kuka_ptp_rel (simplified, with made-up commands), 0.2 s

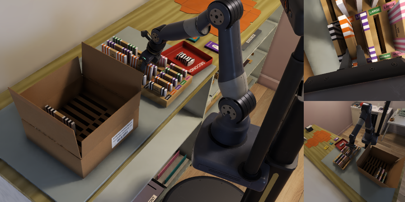R joints 21 27 98 4 35 -9, 509 -160 116, 34 -9 -94, -24 -97 0, 14. Torso joints 582. Base. Camera 66 1012 1121, 23 -68 -70, -93 -37 6

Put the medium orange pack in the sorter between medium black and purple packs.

PTP_REL {A1 -0.22, A2 2.40, A3 -2.31, A4 -0.81, A5 2.69, A6 0.83}
GRIP(10.2)
